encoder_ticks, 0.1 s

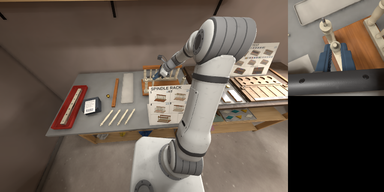R joints 2 24 108 48 53 -112, 583 118 206, 11 59 -80, 98 -19 -1, 16. Torso joints 482. Base. Camera -1 156 706, 62 5 -79, 8 -100 0
2065,2320,3274,2594,2650,776,16,482,0,0,2048

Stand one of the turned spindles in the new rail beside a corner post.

2064,2329,3281,2605,2638,760,0,482,0,0,2048
